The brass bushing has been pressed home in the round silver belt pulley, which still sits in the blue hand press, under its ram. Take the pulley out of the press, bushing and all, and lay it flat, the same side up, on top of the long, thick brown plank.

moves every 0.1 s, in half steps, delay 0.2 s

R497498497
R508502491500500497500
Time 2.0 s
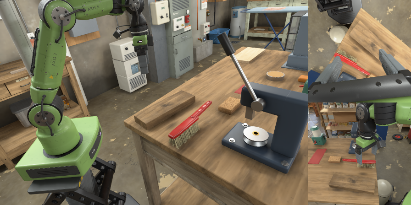C531 R481570437500600500501500600094e425509409

R523512480500500494500
R544524462501500489500
R565534446500500482500
R576540439500500476500
R582544436499500472500
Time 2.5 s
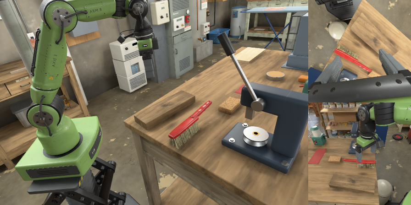C531 R490575430508600500501500600094e428510405

R584544435499500469500
R587542435501500467500
R587542435501500467500
R587542435499500466500
R585542436499500466500
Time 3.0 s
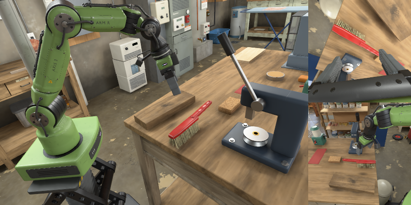C531 R514588413534594500501500600094e435513397

R586542438499500466500
R588544439499500466500
R586544441499500466500
R588546442501500467500
R586546443499500469500
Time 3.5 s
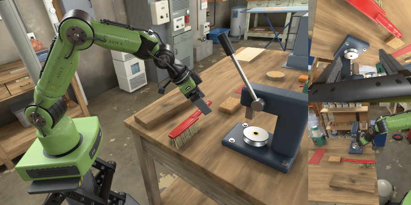C531 R537600397560580499501500600094e446521389

R584546450499500472500
R579544457499500474500
R564540470500500479500
R548532482500500484500
R529518491499500490500
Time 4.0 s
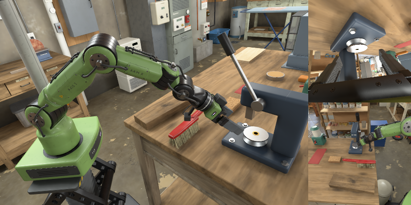C531 R559613386576565499501500600094e460539383

hold
R500498500
hold
hold
hold
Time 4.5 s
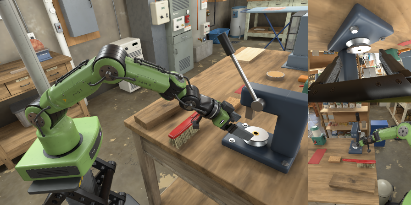C531 R563616385579562499501500600094e462543382

hold
R496496498
R496494498
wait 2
R500500500502500499500
R507506496501500492500
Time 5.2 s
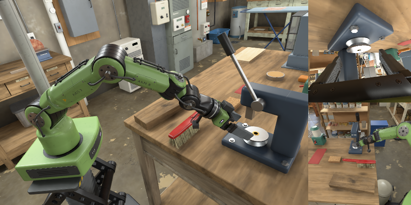C531 R563615385579561499501500600094e462543382

R518514493500500484500
R527520495500500476500
R533522495501500470500
R534524497500500476500
R533526498498500486500
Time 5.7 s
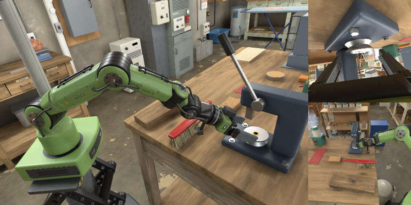C531 R569620384588548499501500600094e466551381

R528522499499500493500
R520516499
hold
hold
hold
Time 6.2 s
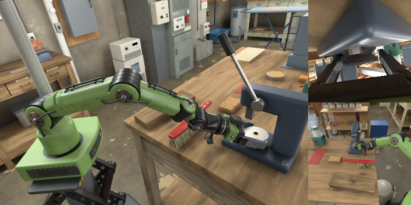C531 R576625384591542499501500600094e470562381

R499498498500500500460
R499498498500500500460
R499498498500500500460
R497496500
hold
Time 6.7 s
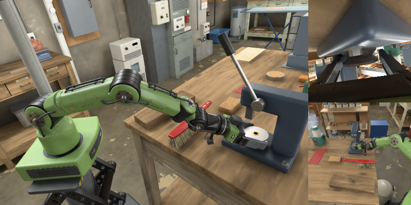C531 R576625384591542499501500600094e470562381

R497496500500500500460
R499496498500500500490
R499496498500500500490
R499496498500500500490
hold
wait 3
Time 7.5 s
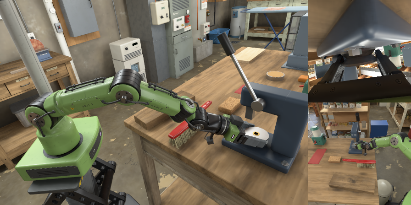C531 R576625384591543499501500600077e470562381

R484486490
R470474484
R457464479
R450460480e475448474
R433452484
R418444492
R409440511
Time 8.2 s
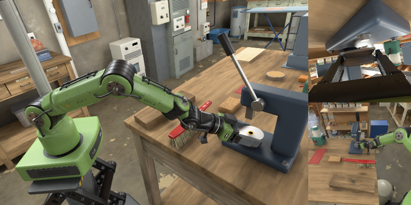C531 R566619379590543499501500600077e463548376

R409444532
R415452558500498500500
R423462576500496500500
R430474590
R437484598502496499500
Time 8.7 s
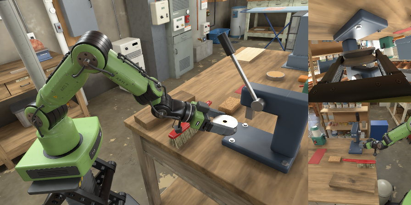C531 R543606387590543500500500600077e450527381

R441490602502496499500
R442496601500496500500
R443500602499494498500
R443506602
R443510602502496499500
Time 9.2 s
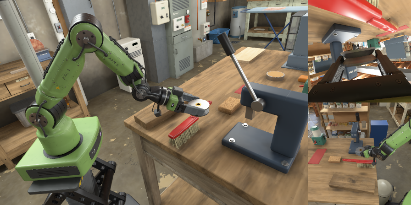C531 R527604413590543503497500600077e446522401

R442514601502496499500
R441518597499496498500
R438522594499496498500
R439526588502496499500
R440528577502496499500
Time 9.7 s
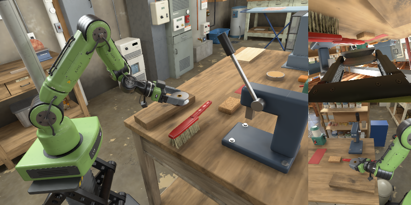C531 R512608439590543507492500600077e443528429

R451528556
R465524536e475532559
R483514514e482518534
R493502504
hold
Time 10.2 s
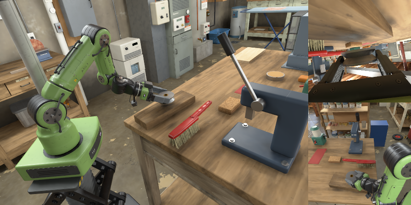C531 R500616456590542509490500600077e436537446

hold
R497508497e496510514
R496520498e491522526
R496520498e493522525
R496518498
